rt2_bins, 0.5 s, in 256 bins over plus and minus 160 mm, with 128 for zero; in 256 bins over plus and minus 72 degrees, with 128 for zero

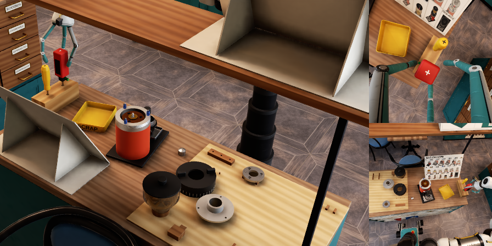R 448 -697 1019, 26 1 -96, 6 -100 1, 82, tips 0 -48 199, 41 23 200, -41 24 200. Base. Camera 1653 625 1991, -70 -42 -58, -55 83 6

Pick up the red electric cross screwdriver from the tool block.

0 128 127 125 131 71 127 135 128 128 128 128 128 128 128 128 128 128 128 128
